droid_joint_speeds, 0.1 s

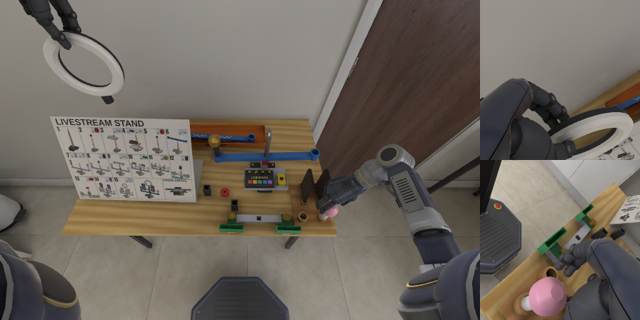R joints 70 41 -73 69 74 -98 -110, 386 -311 125, 0 -1 -100, -26 96 0, 65, tips 15 6 125, 24 87 126, 6 86 125, -10 40 66, -21 39 59. L joints 55 97 -52 71 74 -92 14, 577 362 578, 0 0 -100, -100 -1 0, 16, tips 15 -30 125, 24 -60 126, 5 -61 125, -10 -43 56, -22 -42 51. Torso joints 713. Base. Head 0 55. Camera 106 0 803, 57 0 -82, 0 -100 0

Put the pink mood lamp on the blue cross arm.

[-0.06, -0.04, 0.01, -0.21, -0.01, 0.09, -0.17, 0.39, 0.001, 0.017, 0.000, 0.000, -0.019, 0.000, 0.000, -0.023, 0.000, 0.000, 0.000, 0.000, 0.000, 0.000, 0.000, 0.00, 0.00, 0.00, 0.00, 0.00, 0.00, 0.00, 0.99, 0.000, 0.000, 0.000, 0.000, 0.000, 0.000, 0.000, 0.000, 0.000, 0.000, 0.000, 0.000, 0.000, 0.000, 0.000, 0.000, 0.000, 0.000, 0.00, 0.00, 0.00]
